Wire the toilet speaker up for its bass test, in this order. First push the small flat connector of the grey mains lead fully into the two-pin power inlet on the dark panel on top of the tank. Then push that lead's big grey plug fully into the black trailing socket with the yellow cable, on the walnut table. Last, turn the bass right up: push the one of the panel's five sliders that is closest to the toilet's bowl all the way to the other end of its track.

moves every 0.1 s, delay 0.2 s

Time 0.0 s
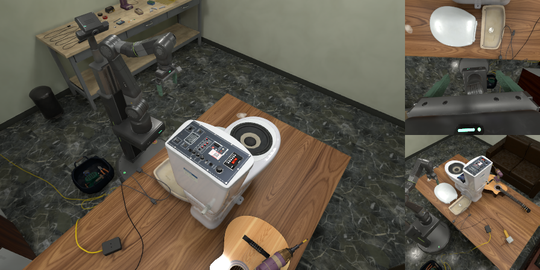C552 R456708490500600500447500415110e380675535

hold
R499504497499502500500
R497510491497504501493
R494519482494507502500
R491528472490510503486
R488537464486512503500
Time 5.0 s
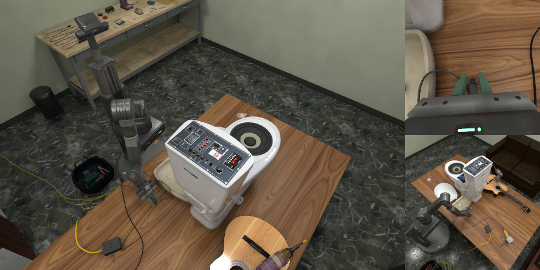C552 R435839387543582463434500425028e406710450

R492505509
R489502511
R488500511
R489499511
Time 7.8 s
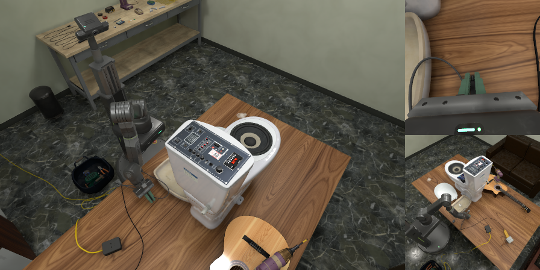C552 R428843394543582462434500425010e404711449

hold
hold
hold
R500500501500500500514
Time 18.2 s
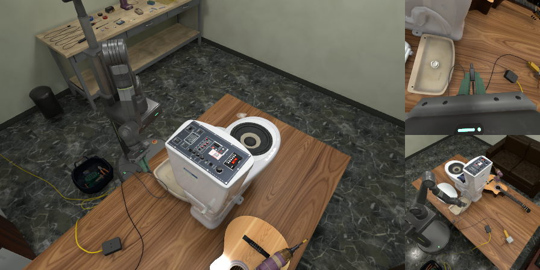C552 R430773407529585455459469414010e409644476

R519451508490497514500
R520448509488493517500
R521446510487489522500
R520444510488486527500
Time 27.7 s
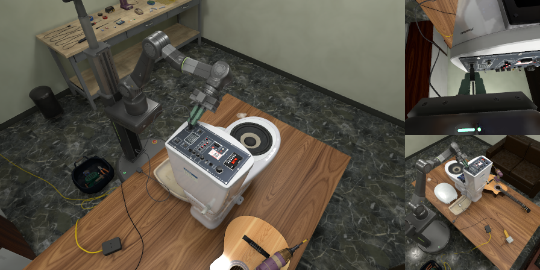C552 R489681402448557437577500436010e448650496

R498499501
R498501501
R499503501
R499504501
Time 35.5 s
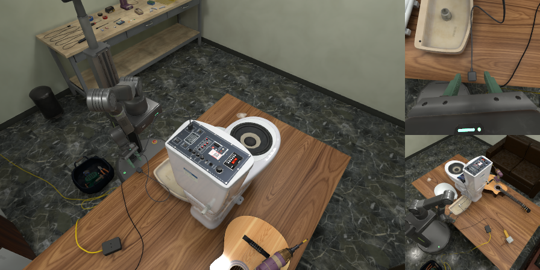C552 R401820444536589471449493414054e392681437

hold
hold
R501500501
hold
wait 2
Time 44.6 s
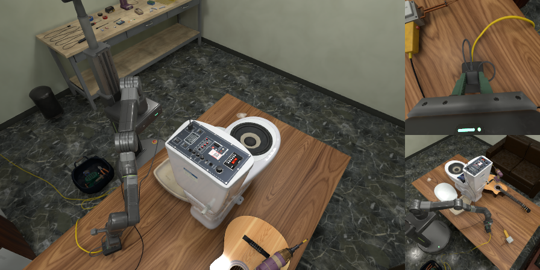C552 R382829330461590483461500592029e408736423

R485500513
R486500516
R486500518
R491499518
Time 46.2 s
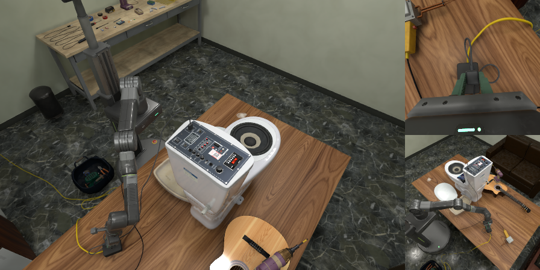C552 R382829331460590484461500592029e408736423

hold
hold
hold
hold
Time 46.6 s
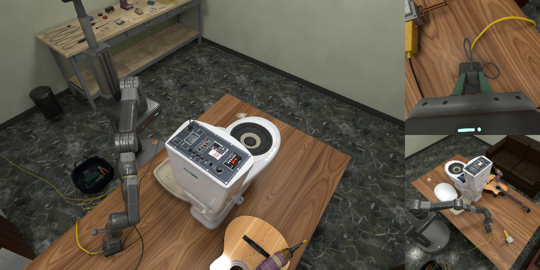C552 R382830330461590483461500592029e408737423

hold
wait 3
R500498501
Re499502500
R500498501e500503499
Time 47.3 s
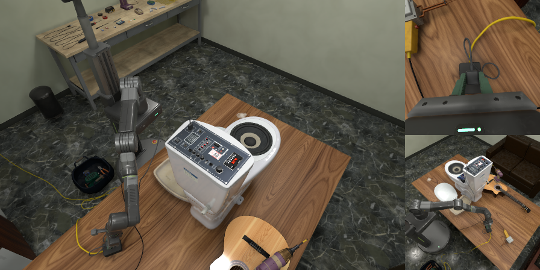C552 R382830330460590483461500592029e408737423

Re499503501
Re500503500
Re500504500
Re500503501
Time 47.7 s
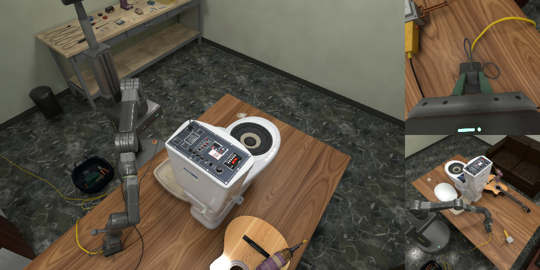C552 R382830330461590483461500592029e408737423

R500498502e499504501
Re499504501
Re499506501
Re499506500
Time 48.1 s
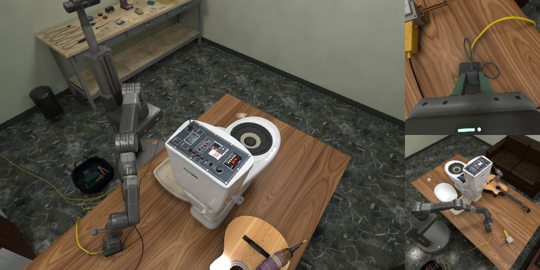C552 R382830330460590483461500592029e408738423

Re500506500
R499499501e500505501
hold
hold
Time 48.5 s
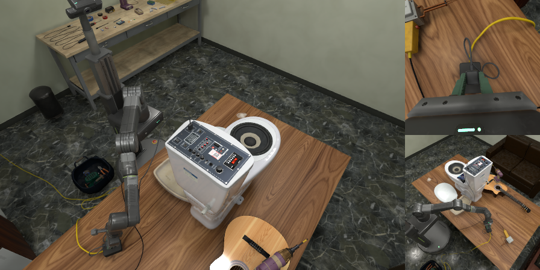C552 R382830330460590483461500592029e408739424

hold
hold
hold
hold
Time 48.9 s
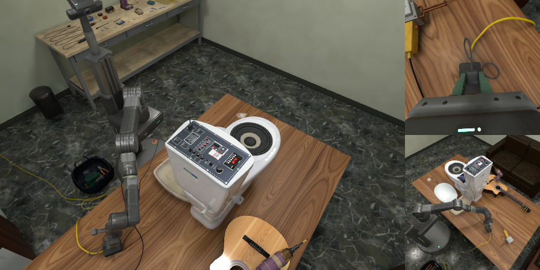C552 R382830330460590483461500592029e408739424

R501499500500501499500
hold
R502499499501501499500
R502499499501501498500
R501500499500501498500
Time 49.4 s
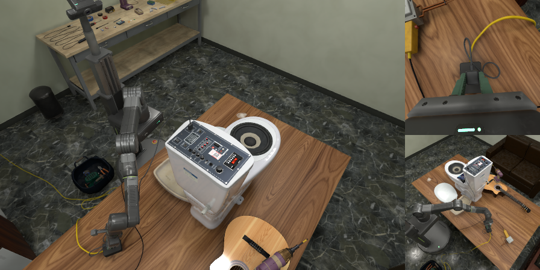C552 R382830330461591484462500592029e408740424

R501499499500501499500
R501499500
hold
hold
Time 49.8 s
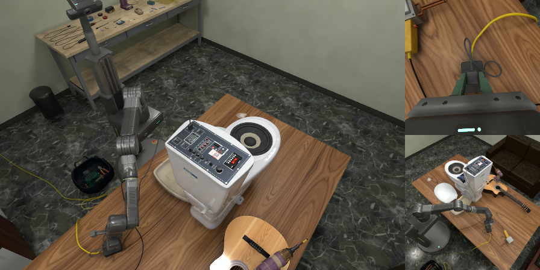C552 R383830328463592486463500593029e408744423

R499501501
R499504501
R500506501
R500505501
hold
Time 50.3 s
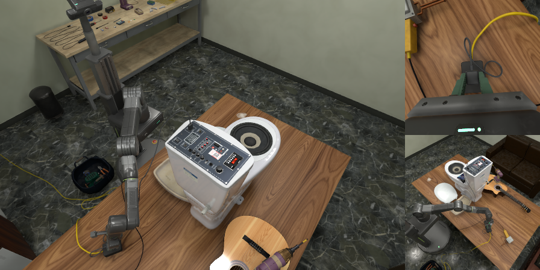C552 R383831328463592486463500593029e408745423

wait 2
R500502501
R500499502
R501498502
R501497502
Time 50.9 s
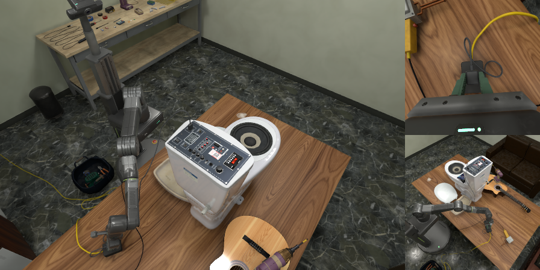C552 R383831328462592485463500593029e408746423

R501498502
hold
R500501501
R500503501
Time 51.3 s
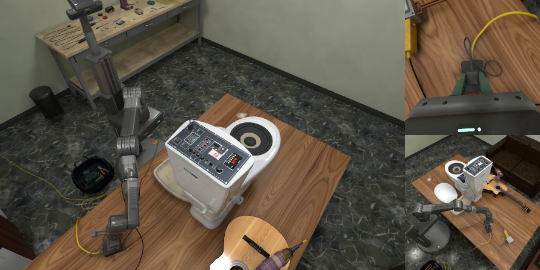C552 R384831329463592486463500593029e408744423

R500503501
R500502501
hold
hold
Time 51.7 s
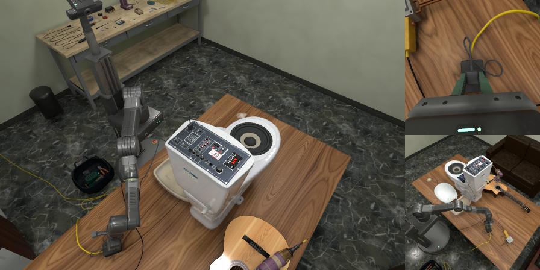C552 R384832329463592486463500593029e408746423

hold
R499504501
R499506501500500499500
R499508501
R499509501
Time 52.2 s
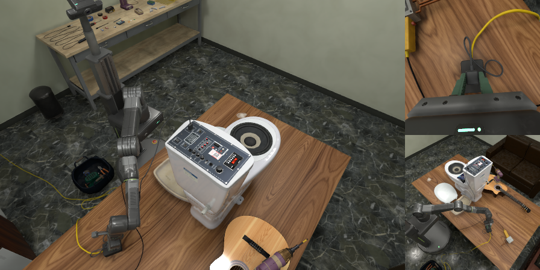C552 R384832328463592485463500593029e408746423

R499511502
R498513502
R498515501
R498517501501500499500
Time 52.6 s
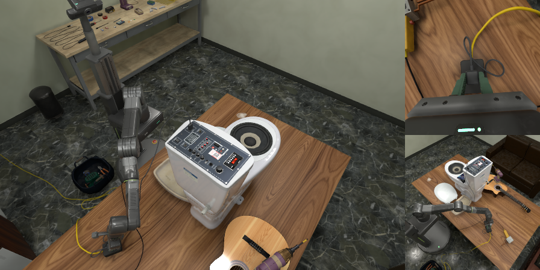C552 R384834328463592485464500593029e408749423

R498517501
hold
hold
hold
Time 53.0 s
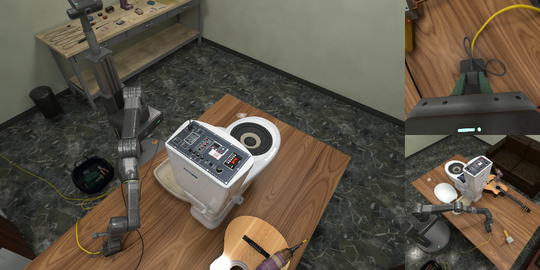C552 R384834328463592486464500593029e408751423

hold
R499509502
R499504502
R499500502500500501500
R500497501
R500496501
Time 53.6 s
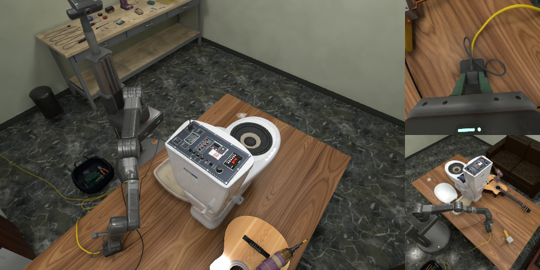C552 R384835328464592486464500593029e408749423

hold
hold
R500496501
R500495501
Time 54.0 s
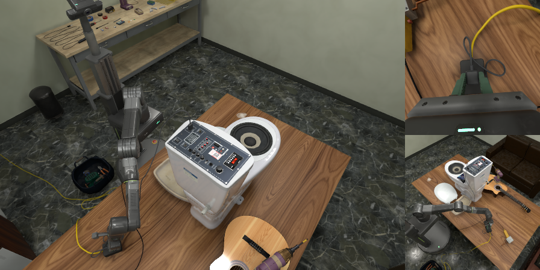C552 R384834328463592486464500593029e408749423

hold
R500496502
hold
hold
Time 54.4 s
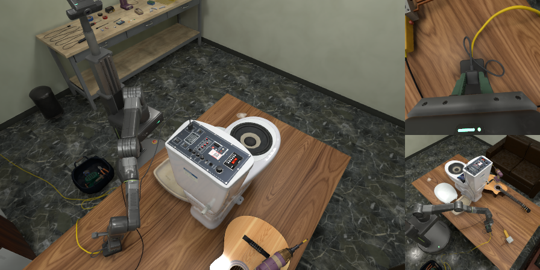C552 R384833328463592486464500593029e408748423

hold
R500501501
R500504501500499500515
R499503501
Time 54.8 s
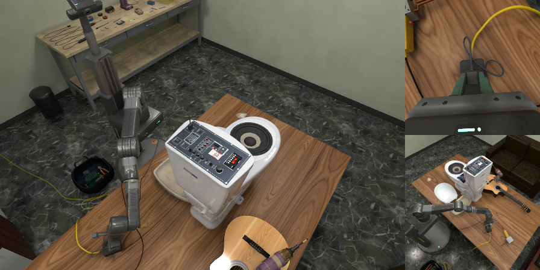C552 R384833328463592486464500593029e408747423

hold
hold
hold
hold
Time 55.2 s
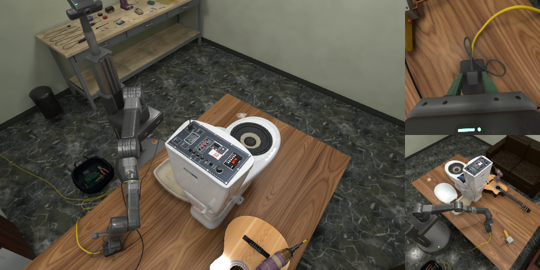C552 R384835328463592486463500593044e408749423

hold
R500497502
R500492502e500495500
R500484501e500488500
R500476501e500481500
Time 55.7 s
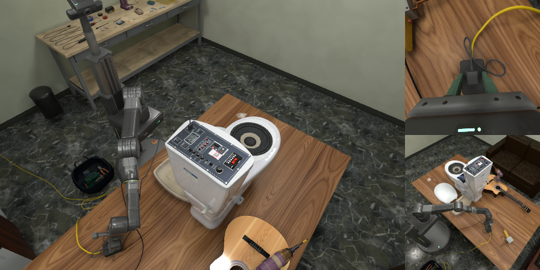C552 R384834328463592486463500593044e408748423

R500472502e499476500
R500474502e500478500
R500476501e500480500
R500477501e500481500
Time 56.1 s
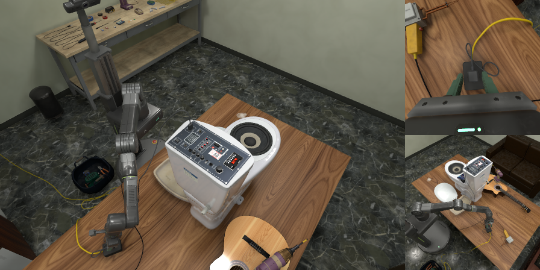C552 R384824328463592486463500593044e408739423

R499481502e500483500
R499488502e500491499
hold
R500499501
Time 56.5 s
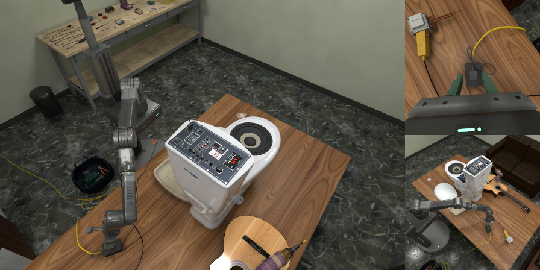C552 R384815328463592486463500593044e408730423

hold
hold
hold
hold
R502491503500499500500
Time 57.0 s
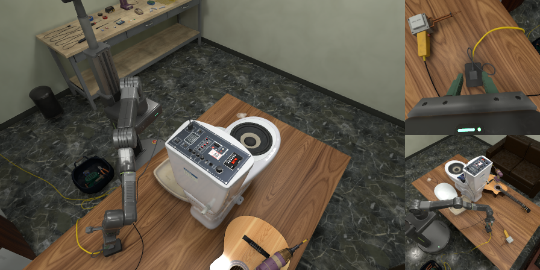C552 R384815328463592486463500593044e408729423

R505481505500497500495
R510468507500494500500
R513457509500492500491
R516447510500489500500
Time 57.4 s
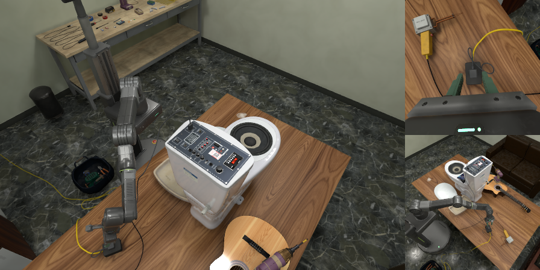C552 R385810329463592485460499592044e409724424

R518442511501487500495
R519440511501486499500
R519440511501485499496
R519440511501484500500
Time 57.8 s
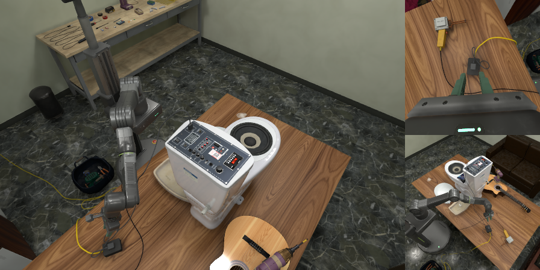C552 R393786333467592479445499583031e411700430

R519440511501483500495
R519440511501483500500
R519440512501482500496
R519440512501481500500
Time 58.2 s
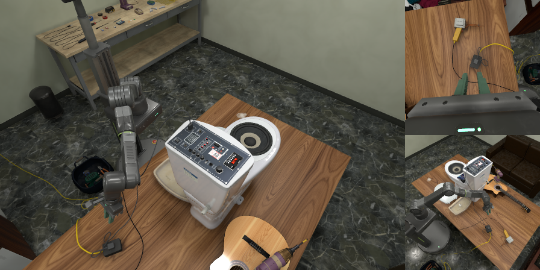C552 R401760338473592472425498567022e413679440

R519440512501481499496
R519441511501481499500
R520440511501481500496
R520440512501480500500
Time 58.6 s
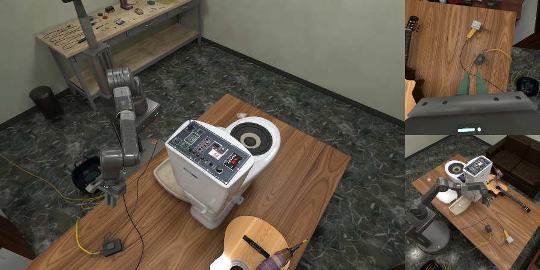C552 R410734342483593467409498542014e413665451

R520440513501480500500
R522442514501480500500
R526445516501480500497
R532448520501480499500
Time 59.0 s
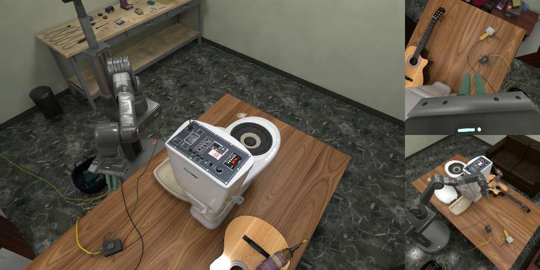C552 R419708347493593464401498513010e413657460

R536453523501481499495
R541459527501481500500
R546466529501481500500
R549473531501481500500
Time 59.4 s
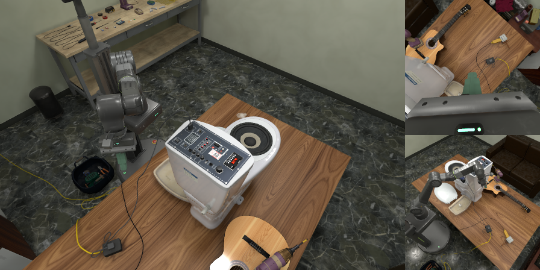C552 R434686356504594465402498482000e416653465

R551479533501482499500
R552483534501483499500
R553486535501483500500
R553488534501484500500
